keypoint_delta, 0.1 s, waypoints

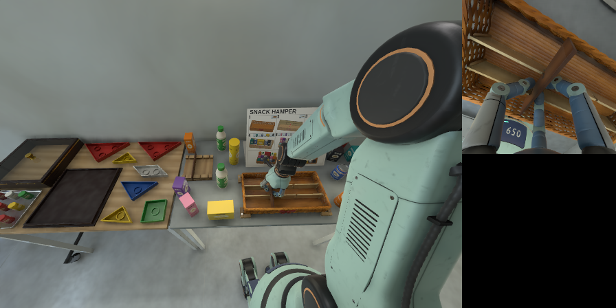R 180 634 307, -5 100 1, 100 5 -1, 16, tips 0 -16 147, 14 8 146, -13 8 146. Base. Camera 1490, 0 78 63, 100 0 0

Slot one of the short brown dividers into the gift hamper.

R497489487501499522511497522t500500500i502500501m495501501 B500500500
